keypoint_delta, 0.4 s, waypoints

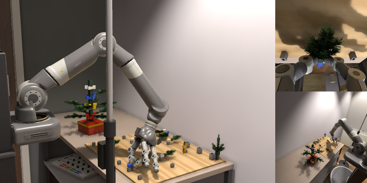R -9 629 1376, -41 84 -37, 58 -8 -81, 8, tips 0 -17 176, 30 124 157, 0 14 178, -30 124 157. Base. Camera 1436, 0 21 98, 100 -1 0

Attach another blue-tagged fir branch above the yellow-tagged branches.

R501452501504500493495502506t500519490i500487510m500469483r500487510 B500500500
